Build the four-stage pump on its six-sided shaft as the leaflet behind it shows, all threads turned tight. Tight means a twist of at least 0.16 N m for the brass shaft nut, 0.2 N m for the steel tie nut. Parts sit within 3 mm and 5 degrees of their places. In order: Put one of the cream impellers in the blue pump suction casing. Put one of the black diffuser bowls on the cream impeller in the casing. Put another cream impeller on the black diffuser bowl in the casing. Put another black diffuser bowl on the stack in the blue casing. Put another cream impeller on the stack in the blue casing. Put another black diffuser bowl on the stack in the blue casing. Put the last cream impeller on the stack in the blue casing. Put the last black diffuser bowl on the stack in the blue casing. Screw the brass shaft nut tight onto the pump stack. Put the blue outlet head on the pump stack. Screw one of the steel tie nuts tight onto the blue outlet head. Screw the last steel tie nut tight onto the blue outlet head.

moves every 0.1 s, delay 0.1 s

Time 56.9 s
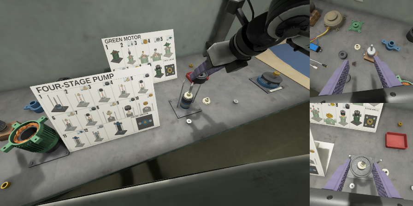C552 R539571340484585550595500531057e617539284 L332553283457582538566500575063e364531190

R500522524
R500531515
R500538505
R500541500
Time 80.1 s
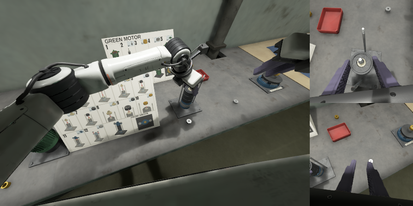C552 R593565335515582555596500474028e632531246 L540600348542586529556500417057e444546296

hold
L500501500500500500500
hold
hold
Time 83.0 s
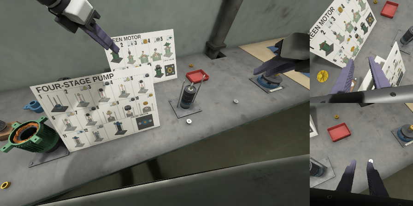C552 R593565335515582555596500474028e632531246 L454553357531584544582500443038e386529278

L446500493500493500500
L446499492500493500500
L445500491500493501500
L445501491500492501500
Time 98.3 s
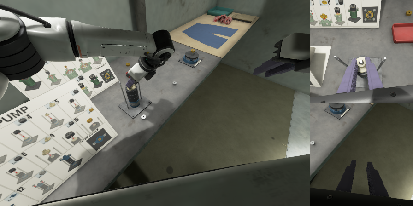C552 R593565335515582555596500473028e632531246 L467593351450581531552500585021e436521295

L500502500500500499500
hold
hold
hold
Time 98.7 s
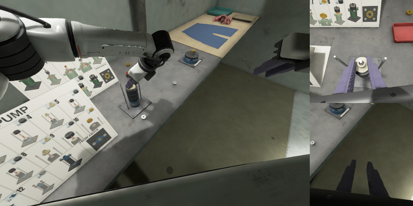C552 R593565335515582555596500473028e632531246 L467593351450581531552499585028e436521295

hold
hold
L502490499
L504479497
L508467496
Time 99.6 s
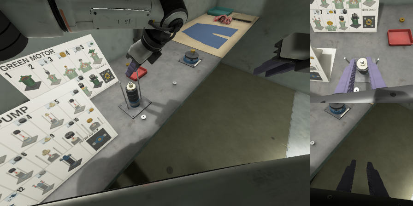C552 R593565335515582555596500473028e632531246 L471574349450581531552499585028e438511293

L474466489500499500540e480464483
L458481489499499500540
L449493490499499499527
L446498490499498500500
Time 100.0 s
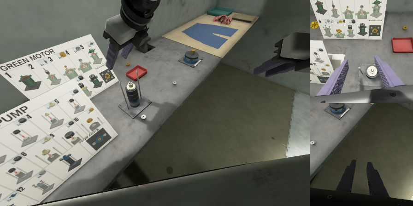C552 R593565335515582555596500474028e632531246 L459558344450581531552499586068e430497286

L446498489499498500500
L447498489
L446499489499498500500
L446499487
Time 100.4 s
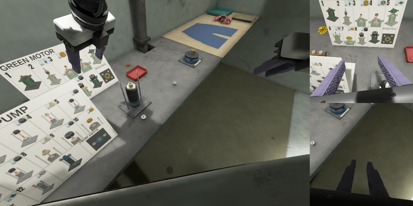C552 R593565335515582555596500474028e632531246 L435558339450582529550499587084e408495279

L448499485499498500500
L449498482e461502469
L449499480500498500500
L450499477500498500500
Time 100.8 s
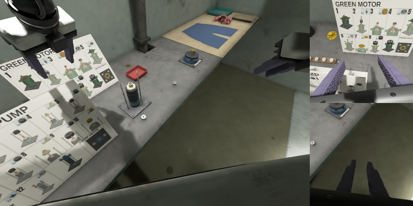C552 R593565335515582555596500474028e632531246 L412557333450582528548499588084e389497268

L451499475499498500500
L453499472
L454499470499499500500
L455500468500498500500e475518457
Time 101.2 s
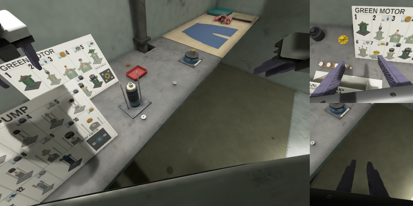C552 R593565335515582555596500474028e632531246 L390557321450582527547499588084e373502251

L457500466
L459500465499498500500
L460500463
L460500462
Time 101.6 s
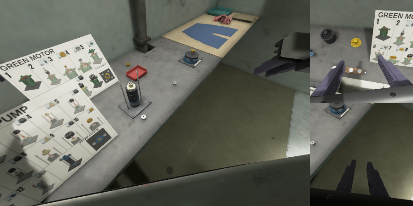C552 R593565335515582555596500474028e632531246 L371557307450583525545499590084e363513231

L460500462499498500500
L460500462
L460500462
L460500462499498500500
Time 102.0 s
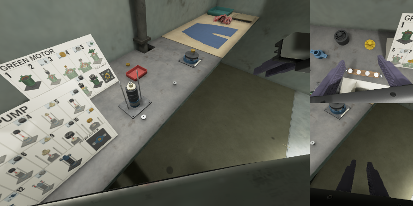C552 R593565335515582555596500474028e632531246 L353557290450583524543499590084e359531213

L460500462
L460499462499498501500e508526473
L460499462500498501500e510516472
L459499462500498500500e511509470
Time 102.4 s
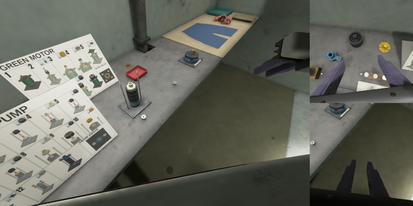C552 R593565335515582555596500474028e632531246 L336556273450584523541500591084e361546200

L459499462499498500500e511503471
L460499462499498501500e511498473
L460499462500498501500e512495473
L460499462e512490474
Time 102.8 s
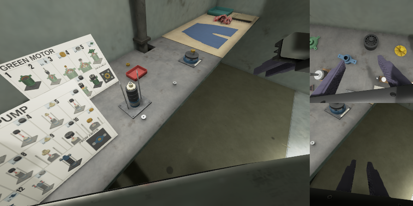C552 R593565335515582555596500474028e632531246 L318557257450584522539500592084e366548188

L460499462500498501500e510490479
L460500462
L460501462500499500500
L462503461500498500500
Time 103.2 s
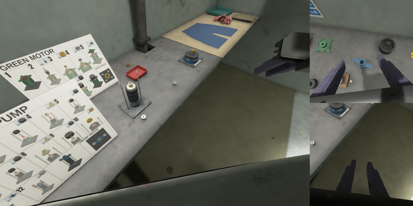C552 R593565335515582555596500473028e632531246 L300557240450584521538500593084e370545178

L465507459e503502496
L468512458499498501500e504504495
L471517458e504503494
L476522457500498500500e506505492
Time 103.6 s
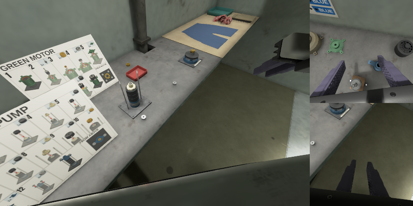C552 R593565335515582555596500474028e632531246 L287560224450585519536500593084e372545176

L481526456500498500500e508508491
L486531458e509510490
L491535459499498500500e512511488
L496537461e514515488
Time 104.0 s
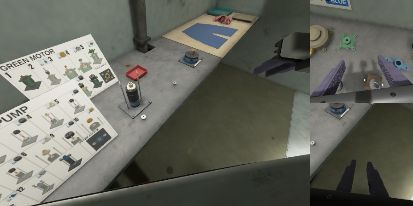C552 R593565335515582555596500474028e632531246 L278571205451585518534500594084e375548173

L500539462500498500500
L503541463
L505541465500499500500
L505541465500499500500e514517493
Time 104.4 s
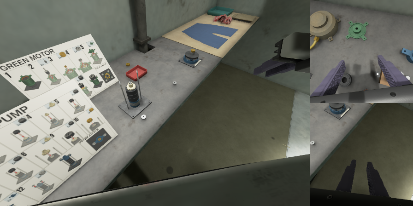C552 R593565335515582555596500473028e632531246 L277590186450585517532500595084e381555167

L505541465500498500500e511517496
L505540466e509515498
L505536469499499499500e507511500
L504528476
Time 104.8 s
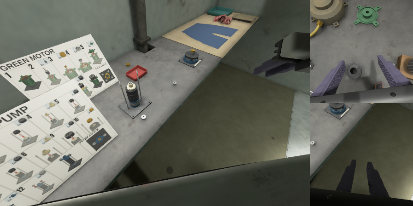C552 R593565335515582555596500474028e632531246 L279606173450585516530500595084e387562165

L503519484500499500500
L502510492
hold
hold
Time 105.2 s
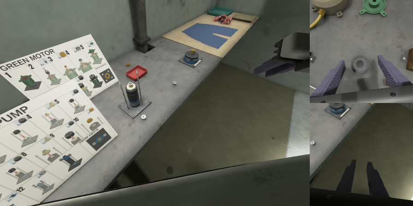C552 R593565335515582555596500473028e632531246 L280615165451586515529500596084e388564165

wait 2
L498508497499499500500
L496516495499497500500
L496522496500497500500
L497525498
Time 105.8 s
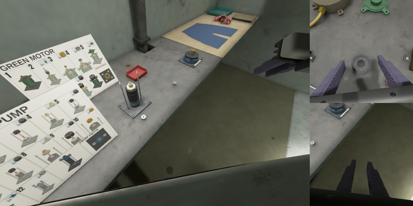C552 R593565335515582555596500473028e632531246 L280618164451586514528501596084e387565166

L498521499
L500515500
L501508499
hold
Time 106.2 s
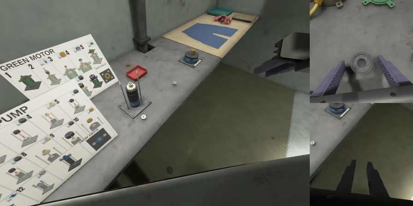C552 R593565335515582555596500473028e632531246 L278628163450586513526500597084e386567169

hold
L500500501500500500460
L500500500500500500460
L500500500500500500460
L499499500500500500460
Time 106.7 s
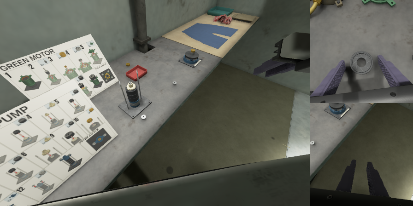C552 R593565335515582555596500473028e632531246 L279628163450586513526500597076e386568169

L500500500500500500460
L500500500500500500490
L500500500500500500490
L500500500500500500490
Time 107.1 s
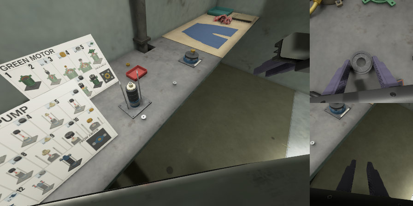C552 R593565335515582555596500473028e632531246 L278628163450586513526500597057e386567169

L500500500
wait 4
L500490500
L500478500e501495496
L500465500
L500455499
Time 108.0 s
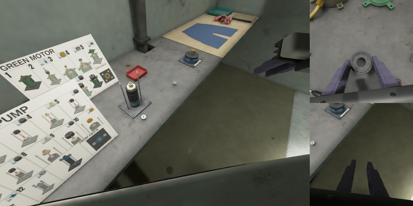C552 R593565335515582555596500473028e632531246 L278624163450586513526500597057e386566168

L500448500
L500445500e496478493
L499445500
L499445500
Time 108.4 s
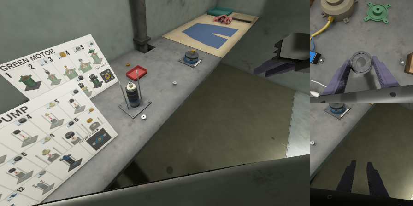C552 R593565335515582555596500473028e632531246 L279602163450586513526500597057e386557164

L499445500
L500445501e493471501
L502446507e493475503
L503450515500501500500
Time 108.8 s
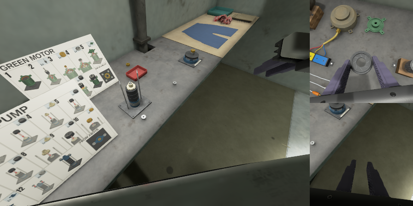C552 R593565335515582555596500473028e632531246 L279581163451586513526500596057e383544163

L507460528500505500500
L511470542500509500500
L513477549500510500500
L515481552500511500500e497500503
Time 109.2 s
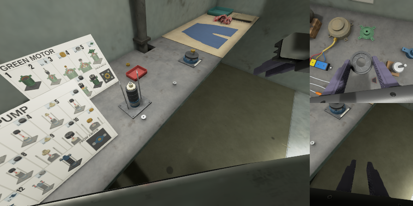C552 R593565335515582555596500473028e632531246 L282559175451586516533501594057e381537164

L516484552501511500500e495503505
L518485551501510500500e494503506
L521487551501510500500
L524488551501510499500
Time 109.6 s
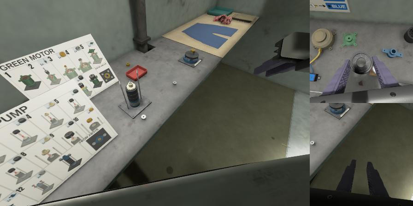C552 R593565335515582555596500473028e632531246 L289551197454586523547501588057e380537166

L527491549500510499500
L530492548500511500500e499497501
L532494546501512500500e501496499
L534496545501512499500
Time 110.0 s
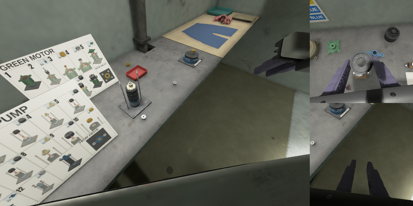C552 R593565335515582555596500473028e632531246 L301547219458586530560502580057e378537167

L536498544501511499500
L537499544500511499500
L538499543500511499500
L539499542501511499500e491500511
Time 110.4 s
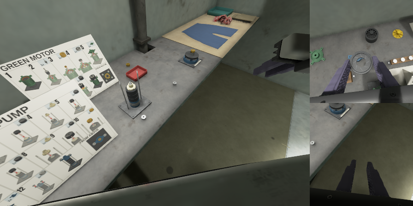C552 R593565335515582555596500473028e632531246 L315546236463586536571501571057e377537168

L539500541501510499500e490502512
L539500541500510500500e488501516
L539500542500511500500e487497517
L540500542501511499500e487495520
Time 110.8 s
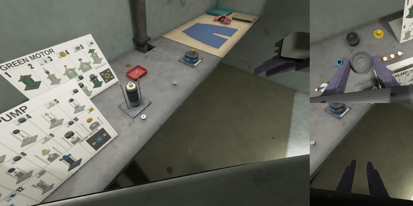C552 R593565335515582555596500473028e632531246 L335546256470586541582501557057e373536174

L539500541501510499500e485496524
L539499541500510500500
L539500541500510500500
L539500541501510499500
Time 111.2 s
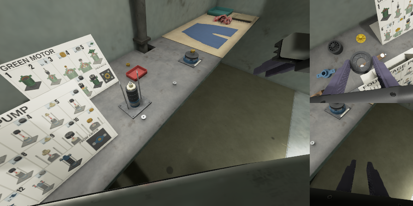C552 R593565335515582555596500473028e632531246 L352546274477586546590501544057e366534184

L539500541501510499500
L540499541500511500500
L540500541500511500500
L539500541501510500500
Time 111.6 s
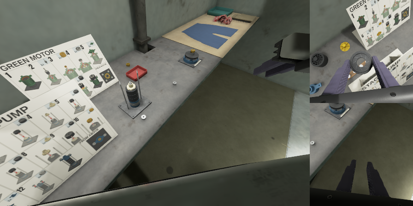C552 R593565335515582555596500473028e632531246 L368546290483586548595501532057e360532202

L539500540501510500500
L539500540500510500500e501497551
L540501540500510500500e504495549
L541501539501510500500
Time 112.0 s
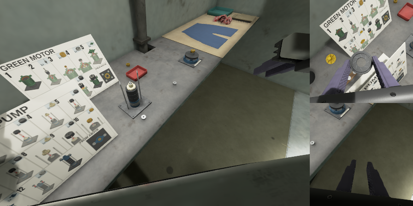C552 R593565335515582555596500473028e632531246 L388546310492586550599501515057e359531225

L543504536501511499500
L544507534501511499500
L545509533501510500500
L546511531501510500500
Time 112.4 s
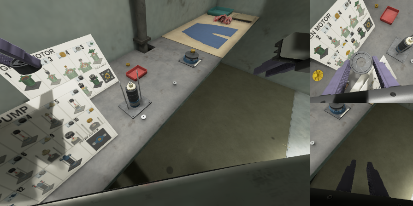C552 R593565335515582555596500473028e632531246 L407548326500586551600500499057e363530245

L547513529501511500500
L547515527501511500500
L547517524500510500500
L548519521500510499500e521503528
